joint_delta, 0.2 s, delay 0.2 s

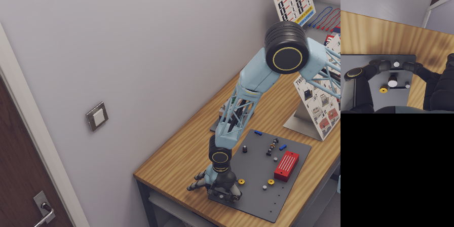R joints -37 47 -2 112 0 19 26, 570 352 19, 6 1 -100, 98 17 6, 26, tips 0 -27 158, 30 124 157, 0 23 160, -30 125 157. Torso joints 556. Camera -174 1180 1424, 58 -50 -65, -73 -66 -14

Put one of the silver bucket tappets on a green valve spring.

R501509500498500492500487t500506500i500501500m500492500r500501500
